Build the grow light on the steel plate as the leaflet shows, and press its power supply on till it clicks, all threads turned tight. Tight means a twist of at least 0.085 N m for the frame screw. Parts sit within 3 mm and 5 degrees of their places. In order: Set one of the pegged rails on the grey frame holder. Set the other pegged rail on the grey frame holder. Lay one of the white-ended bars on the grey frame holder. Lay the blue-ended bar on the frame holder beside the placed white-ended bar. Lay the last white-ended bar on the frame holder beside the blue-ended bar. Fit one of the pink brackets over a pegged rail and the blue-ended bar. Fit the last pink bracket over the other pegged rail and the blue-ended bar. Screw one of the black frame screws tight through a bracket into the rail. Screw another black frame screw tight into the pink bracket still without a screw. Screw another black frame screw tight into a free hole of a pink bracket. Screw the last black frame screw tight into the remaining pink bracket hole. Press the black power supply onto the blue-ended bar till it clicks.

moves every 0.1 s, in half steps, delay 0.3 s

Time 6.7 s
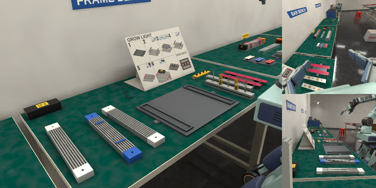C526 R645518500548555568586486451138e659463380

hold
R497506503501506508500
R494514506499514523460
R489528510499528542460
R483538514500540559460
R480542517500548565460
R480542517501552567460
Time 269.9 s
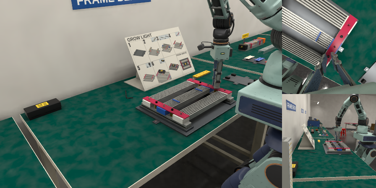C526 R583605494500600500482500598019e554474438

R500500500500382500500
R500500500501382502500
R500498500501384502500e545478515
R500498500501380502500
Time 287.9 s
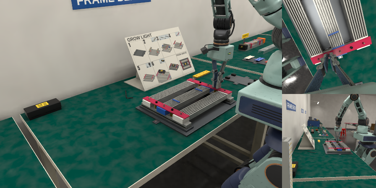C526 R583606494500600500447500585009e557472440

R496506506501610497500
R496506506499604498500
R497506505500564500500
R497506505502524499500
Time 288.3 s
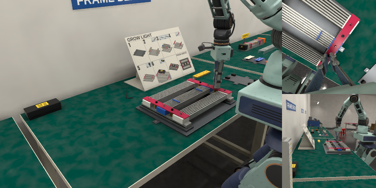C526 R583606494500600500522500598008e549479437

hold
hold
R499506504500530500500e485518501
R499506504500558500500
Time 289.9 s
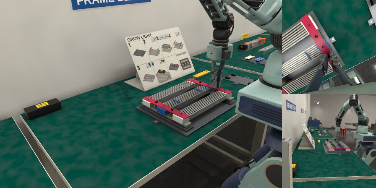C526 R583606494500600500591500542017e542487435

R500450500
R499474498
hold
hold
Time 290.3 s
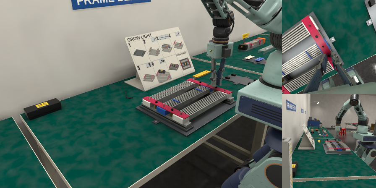C526 R583600494500600500591500542018e544483431

hold
B500501500
B500504500
B501508500
B502513500
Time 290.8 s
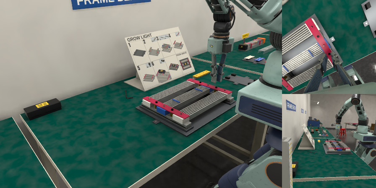C526 R583599494500600500591500542018e544483430

B503517500
B504521500
B504524500
B505527500
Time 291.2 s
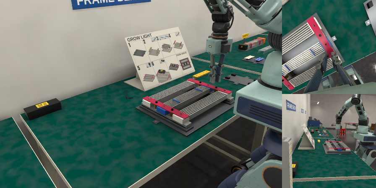C526 R578599491500600500591500542018e540483427

B506530500
B506533501
B506534501
R500500500 B506536500
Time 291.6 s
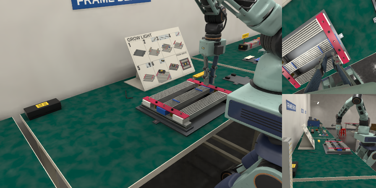C526 R570599486500600500591500542018e529483421

B507537500
B507538500
B507537500
B506537500
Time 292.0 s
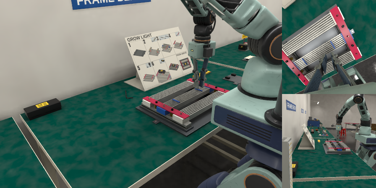C526 R554599477500600500591500542018e515483413

B506536500
B506535500
B506533500
B506530501
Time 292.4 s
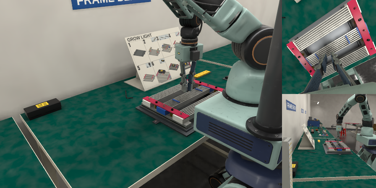C526 R540599469500600500591500542018e501483405

B505527501
B504524500
B504521500
B503518500
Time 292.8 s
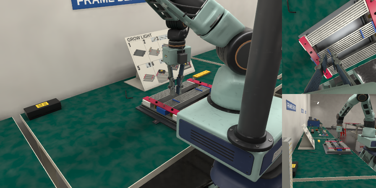C526 R529599463500600500591500542018e489483398

B503514500
B502509500
hold
hold
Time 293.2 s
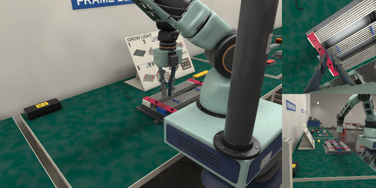C526 R521599458500600500591500542018e482483394

hold
R476496504499490504540
R447490507496478508540
R419492509495468512540
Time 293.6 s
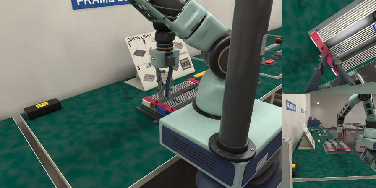C526 R520599458500600500591500542018e481483393

R399496512495460516540
R392498512495456518540
R391498514496456520530e504498518
R391498514499456521500e500502521
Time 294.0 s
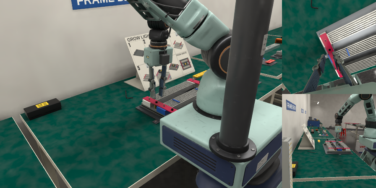C526 R504597459492600496579509561050e483481393

R390500512499456523500e501504523
R390500512502458525500e500508525
R394500516504458524500
R391498514504458524500
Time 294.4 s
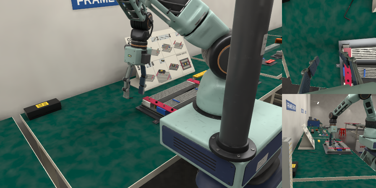C526 R479597462481597489552520583080e483481397

R391498514504458526500
R391498514507460527500
R394500516509462527500e489528531
R391500514509462529500e485534532
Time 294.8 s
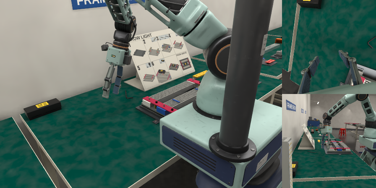C526 R458597464471594483523524594080e482484403

R391500514509462529500e488534533
R394498516511462528500e489536537
R392498516514462529500e489542537
R392500516514464531500e489546537
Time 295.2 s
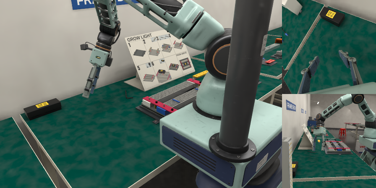C526 R434597466459588477489520597080e479491410

R392500516514466531500e490552541
R392500516517466532500e491558543
R394502516517468532500
R404512514516472529500
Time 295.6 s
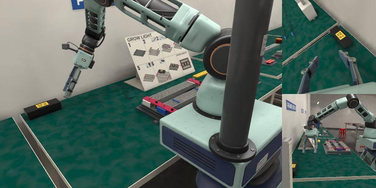C526 R408596470448580470455504589080e477502419

R419522516514478525500
R445528512511486520500
R473526507506494511500
R490516503
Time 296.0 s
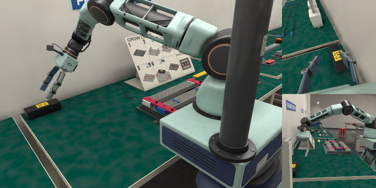C526 R386599472440573466437484576080e476518429

hold
hold
hold
hold
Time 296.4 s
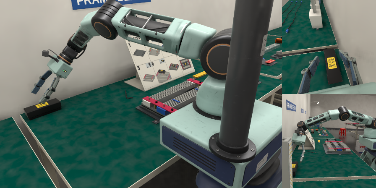C526 R383602472438571465435479573080e476523431

hold
R499502503
hold
hold
hold
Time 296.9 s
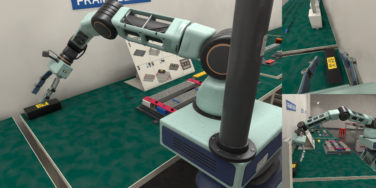C526 R383602472438570466436479574080e476523431

R502526506500502500500
R502550512
R499554511
R500542506501502502500
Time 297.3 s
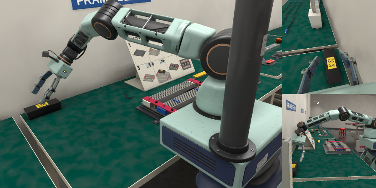C526 R383603473438570466436479574080e476524431

R501534502
R500530500
R500520500
hold
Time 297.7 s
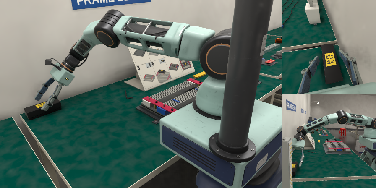C526 R383614474437570466437479574080e476531434

hold
R498498501500500500460
hold
hold
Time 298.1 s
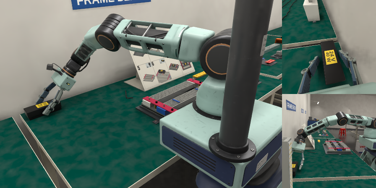C526 R383617474437570467437479575080e476533434

hold
hold
hold
hold
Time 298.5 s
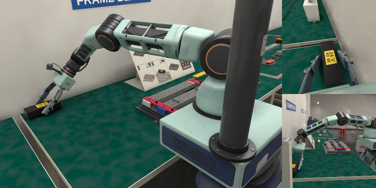C526 R383617475437570467437479575061e476533435

hold
R502502499500500500519
hold
hold
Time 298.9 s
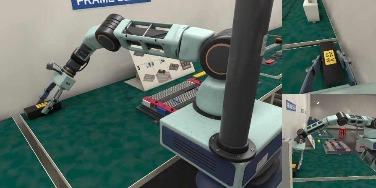C526 R383617475437570467437479575061e476533435

hold
hold
hold
R500484500e494494496
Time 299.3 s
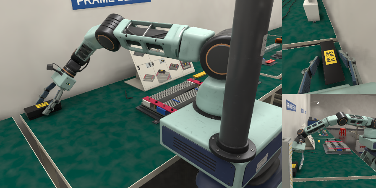C526 R383617475437570467437479575080e476533434

R500458500e494474489
R499442498e498460492
R499438498e498462492
R500452500
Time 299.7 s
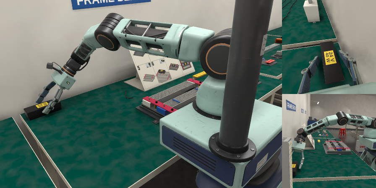C526 R383613475437570467437479575080e476530433

R500476500
hold
hold
hold
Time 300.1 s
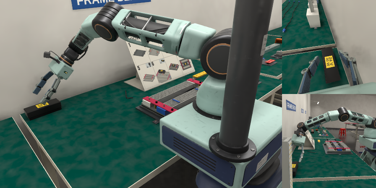C526 R383603475437570467437479575080e476524431

R500526500500498500500
R499550498499498498500
R500552500
R499538498
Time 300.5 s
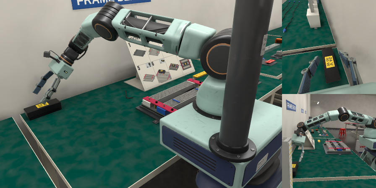C526 R383605474437570466436479574080e476525432

R500532500
R500530500
R500518500
R500506500
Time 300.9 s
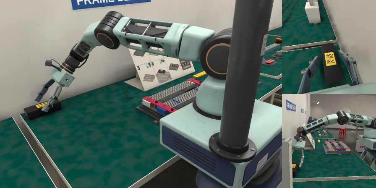C526 R383615474438571466436480574080e476532434

hold
R500500500500500500460
R500500500
hold
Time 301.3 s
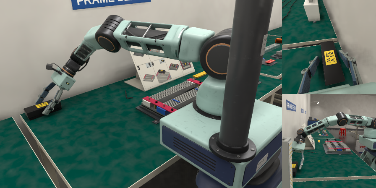C526 R383617474438571466436479574080e476534434

hold
hold
hold
hold
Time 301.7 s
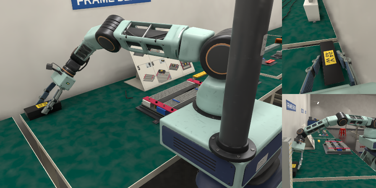C526 R383617474438570466436479574061e476534435

hold
R502502499500500500519
hold
hold
hold
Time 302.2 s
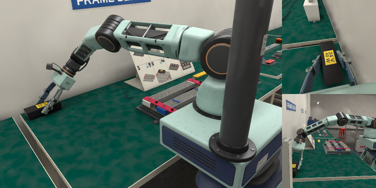C526 R383617474438570466436479574061e476534434

hold
hold
R498484501
R500460500
R500440500
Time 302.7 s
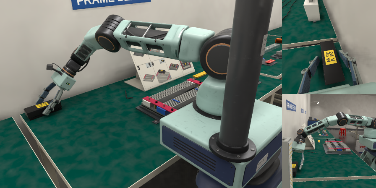C526 R383617474438570466436479574080e476534434

R499434498e496460489
R499452498e494476487
R499478498e496490495
R501498502e502498506
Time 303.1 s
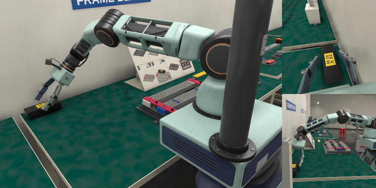C526 R383608475437570466436479574080e476526433

Re502500508
hold
hold
R499526498
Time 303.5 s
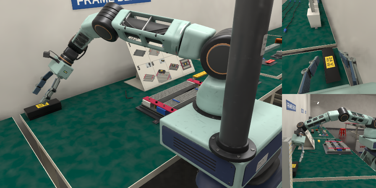C526 R383604474438570466436479574080e476524432

R501550497
R502552499
R500536500
R500530500
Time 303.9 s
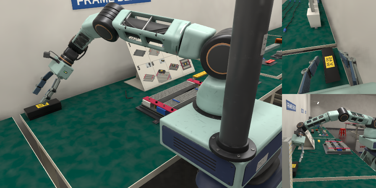C526 R383609474438571466436479574080e476527433

R500530500
R500520500
hold
hold
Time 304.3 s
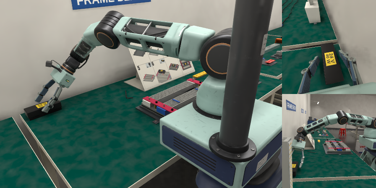C526 R383616474438570466436479574080e476533434

R500500500500500500460
hold
hold
hold
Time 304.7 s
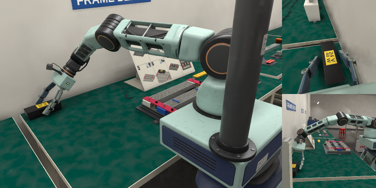C526 R383617474438570466436479574078e476533434

hold
hold
hold
hold
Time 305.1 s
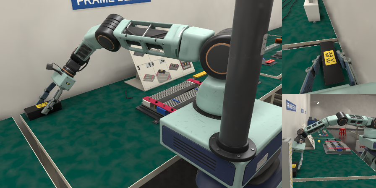C526 R383617474438570466436479574061e476533434

R502502499500498500519
hold
hold
hold
R498498501
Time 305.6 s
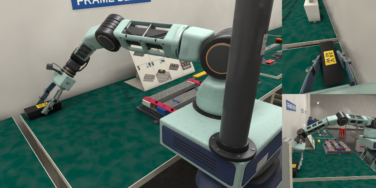C526 R383617474438570466436479574068e476534435

hold
R500486500
R500460500e496472489
R500440500e496460482
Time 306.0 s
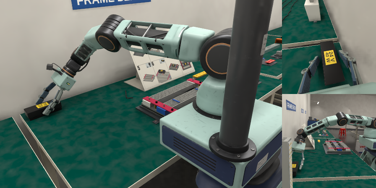C526 R383617474438570465436479574080e476534435

R500436500
R499452498
R500478500
R500496500
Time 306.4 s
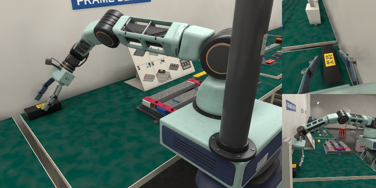C526 R383606474438570466436479574080e476526432

hold
hold
hold
R502526499
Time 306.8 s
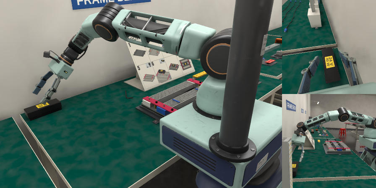C526 R383604474438570466436479574080e476524432

R502550499
R502552499
R500538500
R500530500
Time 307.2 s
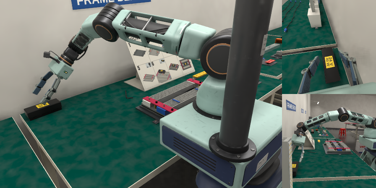C526 R383609474438570466436479574080e476528433

R500528500
R500520500
hold
hold
